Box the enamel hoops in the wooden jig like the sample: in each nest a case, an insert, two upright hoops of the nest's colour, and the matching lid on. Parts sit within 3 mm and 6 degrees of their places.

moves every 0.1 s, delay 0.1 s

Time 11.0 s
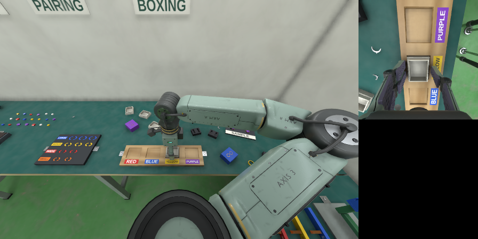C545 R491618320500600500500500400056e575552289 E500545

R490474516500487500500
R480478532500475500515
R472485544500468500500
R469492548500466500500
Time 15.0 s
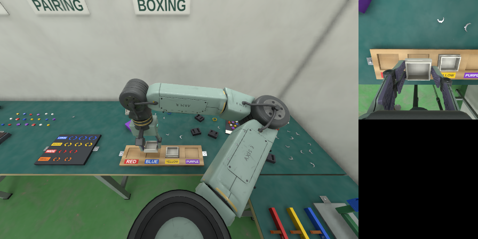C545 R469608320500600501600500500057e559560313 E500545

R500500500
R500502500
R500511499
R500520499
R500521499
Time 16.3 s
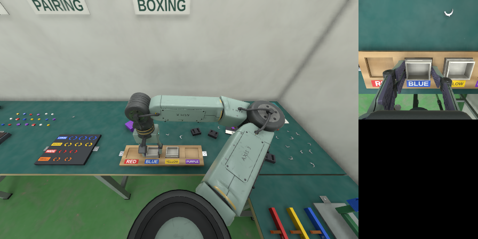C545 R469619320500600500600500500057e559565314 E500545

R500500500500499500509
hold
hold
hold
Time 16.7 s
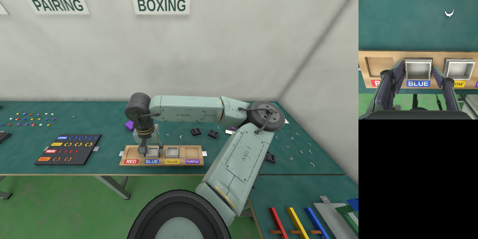C545 R469619320500600500600500501066e559565314 E500545

R500493500
R500482501
R494476510
R484478524500498500500
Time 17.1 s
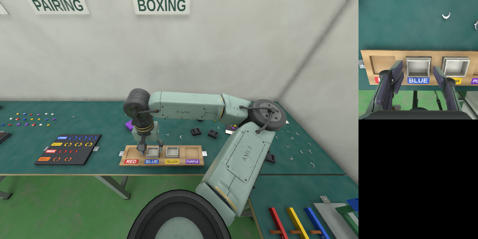C545 R469614321500600500600500501066e559564314 E500545

R475485537499495500500
R470490545500495500500
R467493549501495500495
R466495550501495500500
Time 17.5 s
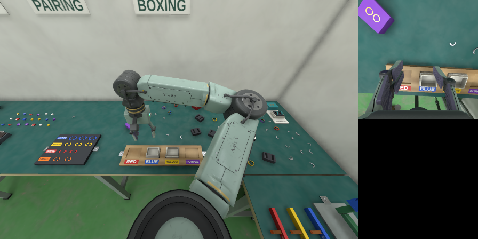C545 R458608337500600499600500507066e549560321 E500545

R466496551501495500500
R467498551501495500500
R466499551501495500500
R466500551501496501500
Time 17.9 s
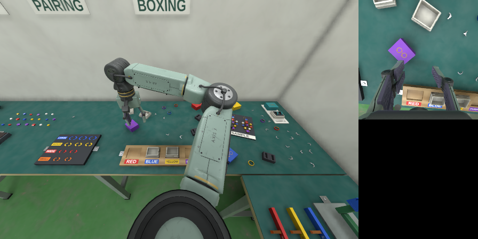C545 R444606358500600499599500514061e531560330 E500545

R466501552501496501500
R466502551501495500500
R467504550502495500500
R468505548502495501500
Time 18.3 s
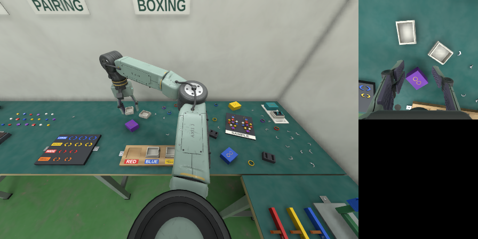C545 R430606379500600498598500521061e510561335 E500545

R475508539502495501500
R484512524
R492512513502498500500
hold
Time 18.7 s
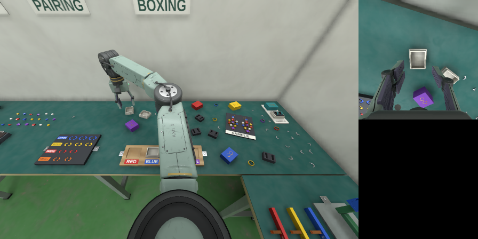C545 R420610393500600499597500526061e490563336 E500545

hold
R500500500
hold
R500506501
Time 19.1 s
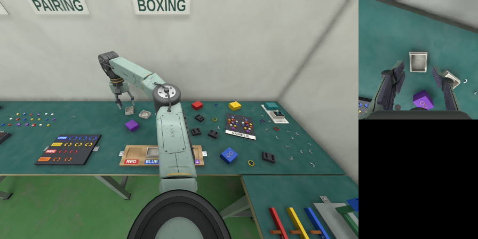C545 R420611393500600500596500527061e489563336 E500545

R500515502
R500520502
R500516501
R500511500
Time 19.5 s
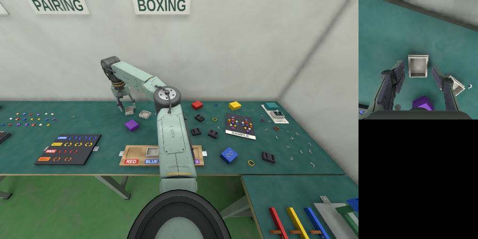C545 R420617394500600500596500527061e489566336 E500545

R500510500
R500509500500500500484
hold
hold
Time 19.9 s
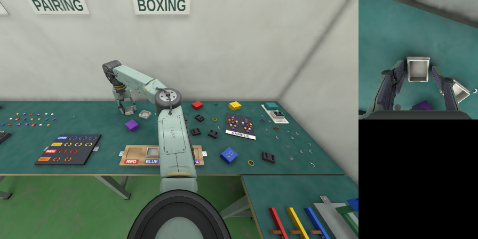C545 R420621394500600500596500527059e490568337 E500545

hold
hold
hold
R500493500
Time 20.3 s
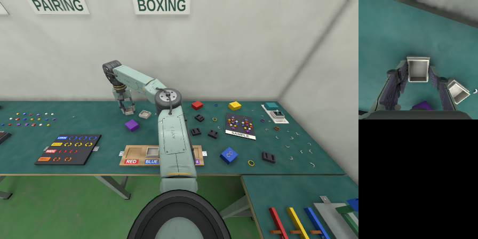C545 R420621394500600500596500527047e490568337 E500545

R500481500
R501472496500503500500
R504471488500510500500
R509476475500520500500
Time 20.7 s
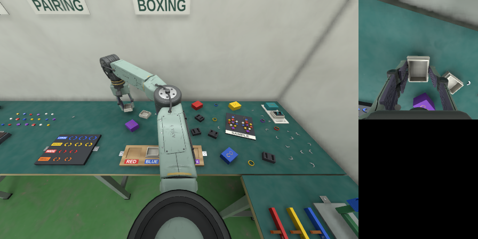C545 R420612393500600500597500523047e489565336 E500545

R514484461500529500500
R518489450499536500500
R520493445499538500500
R521495443499538500500
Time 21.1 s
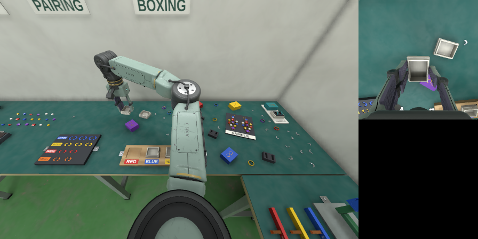C545 R427606376500600501598500480047e504560336 E500545

R522497441499538500500
R521498442499538500500
R521499442498538500500
R521500442498538500500
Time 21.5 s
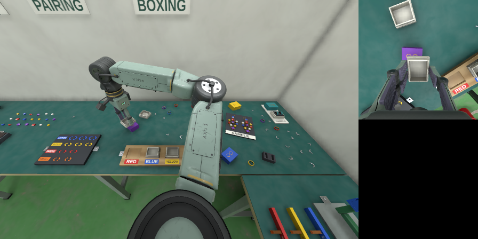C545 R436605351500600502572501431047e522555332 E500545

R520500444499538500500
R519502447499537500500
R518503451498536500500e519494489
R513506462498530500500e514506496
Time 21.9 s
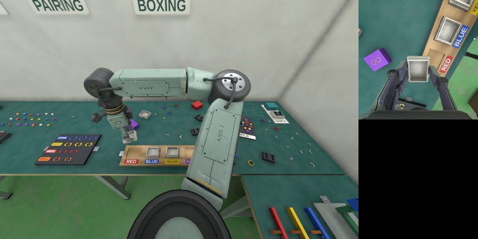C545 R444605329500600502527501404047e534548325 E500545

R507509478499520500500e507508500
R503508490499511500500
R501504496
hold
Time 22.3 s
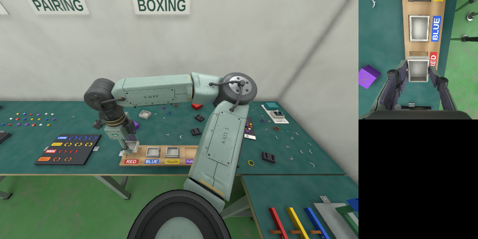C545 R447608320500600501500501400047e538549324 E500545

hold
hold
R499511501
R499522501
R500523501
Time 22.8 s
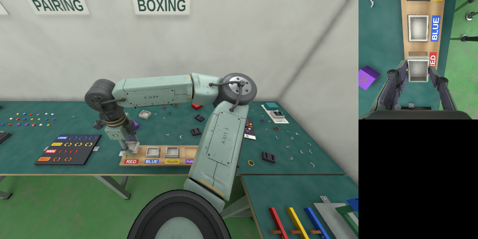C545 R447610320500600500501500400047e538550324 E500545

R500516501
R500510500
R500506500
R500504500
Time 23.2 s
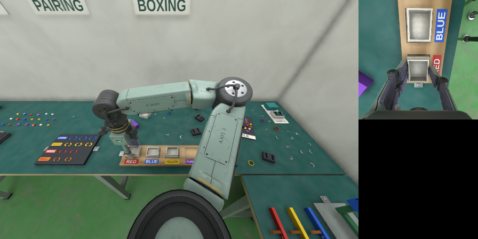C545 R447617320500600500501500400047e537553325 E500545

R500504500
hold
hold
R500500500
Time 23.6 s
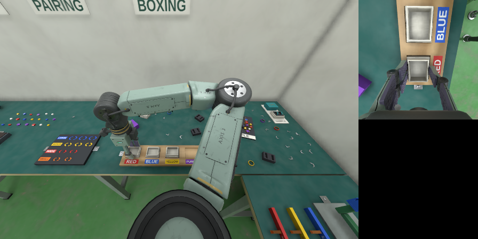C545 R447619320500600500501500400047e537554326 E500545

hold
R500500500500500500509
hold
hold
hold
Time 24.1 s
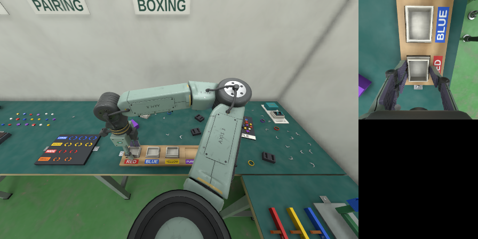C545 R447619320500600500501500400054e537554326 E500545

R500498500
R500488501
R500477504500503500500
R500476514500515500500
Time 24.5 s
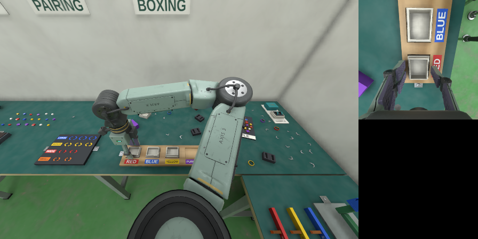C545 R447616320500600500500500400056e537553325 E500545

R500481527500527500515
R499487538500534500500e497491498
R499492542500536500500e496505504
R499494545500538500500e493508506
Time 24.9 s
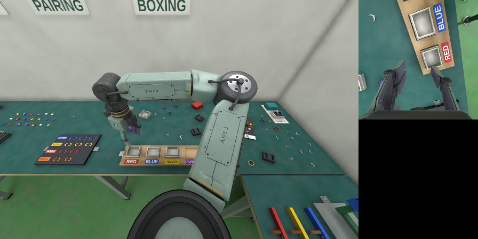C545 R447608333500600500461500408056e537548324 E500545

R500496545500537500500e492501504
R500497547501537500500
R500499546501537500500
R499500547501537500500
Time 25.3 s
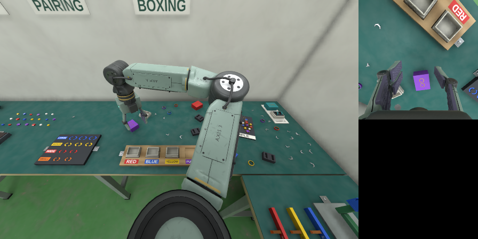C545 R447606353500600499418499442071e534549326 E500545

R499500547501537499500
R499501545501537499500
R499503544501537500500
R499505540501535500500
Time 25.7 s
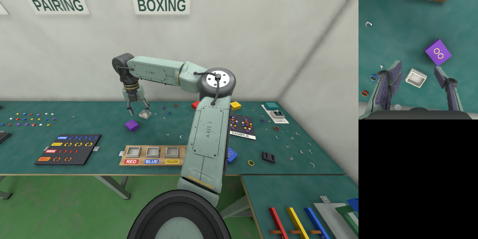C545 R447606372500600499400500494071e526547328 E500545

R500507535501533500500
R499509523502523500500
R500511511502513500500
R500508504501506500500
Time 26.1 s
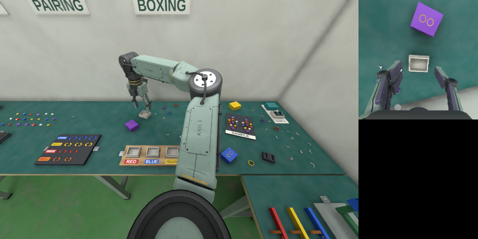C545 R446610385500600500406500534071e519549330 E500545

hold
hold
hold
hold
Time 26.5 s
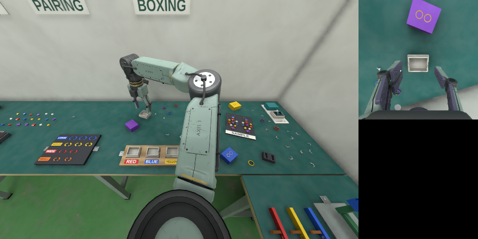C545 R446611385500600500407500538071e519550331 E500545

R500510500
R501519501
R501520501
R500513500
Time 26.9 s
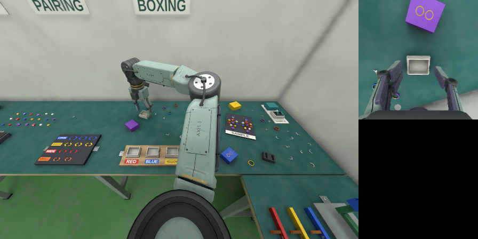C545 R447616386500600500407500537071e519551331 E500545

R500511499
R500511500500500500484
hold
R500502500
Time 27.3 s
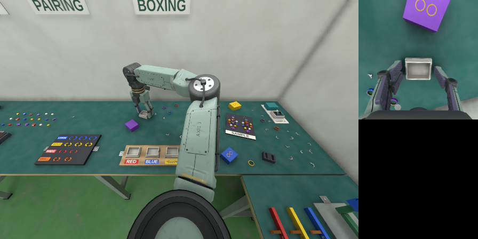C545 R447621385500600500407500537069e519554332 E500545

hold
hold
hold
R500498500
R500488500
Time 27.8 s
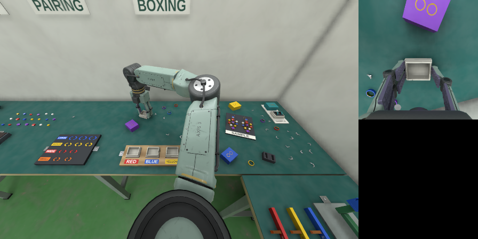C545 R447621385500600500407500537057e519554332 E500545

R501477499
R505472495500499500500
R512474488500497500500
R523480476500495500500e531495489
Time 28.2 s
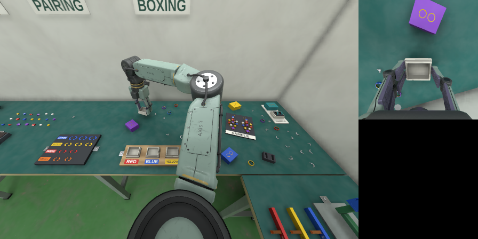C545 R448612384500600500407500536057e520550331 E500545

R535487466500494500500e547503484
R542492461499493500500e551500478
R543494459499493500500e549496473
R542495458499493500500e548496469
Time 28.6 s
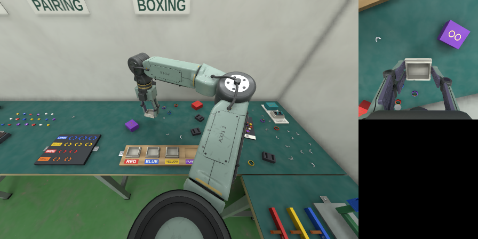C545 R463606370500600501404500528057e537548324 E500545

R542497458499494500500e545498467
R542498459499494499500
R543499458499493499500
R544500457498493500500
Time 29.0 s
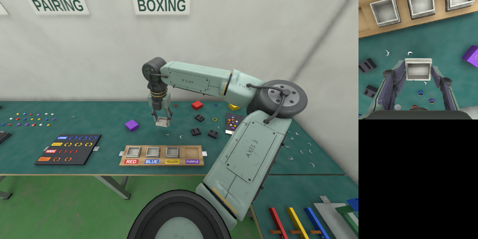C545 R481605352500600501402500519057e557547309 E500545

R543501457498493500500
R542501459499493500500
R542501459499493499500
R541502460499493500500e528510445
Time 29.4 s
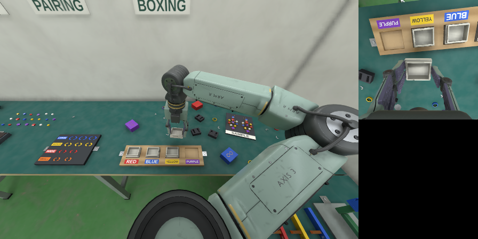C545 R499605335500600501400499509057e574549290 E500545

R537504463498493500500e523510446
R526508474499495500500
R515510485499497499500
R506507494
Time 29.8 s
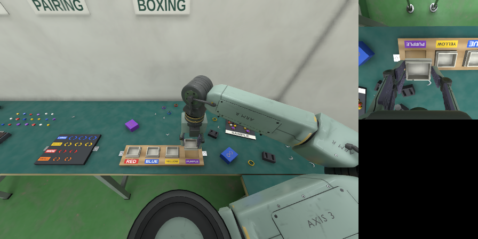C545 R512607322500600501400500500057e584554268 E500545

R502503498499499500500
hold
hold
R500511500
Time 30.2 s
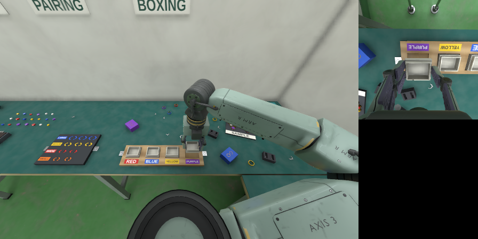C545 R513608321500600500400500499057e585555266 E500545

R501521501
R501522501
R500517500
R500511499
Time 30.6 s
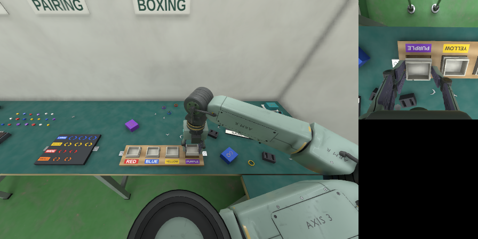C545 R514615321500600500400500499057e586558266 E500545

R500506500
R500504501
R500504500
hold
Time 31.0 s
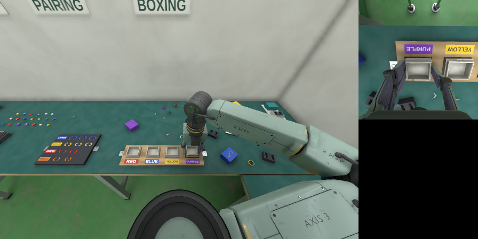C545 R514618321500600500400500499057e586559267 E500545

hold
hold
hold
R500500500500500500509
hold
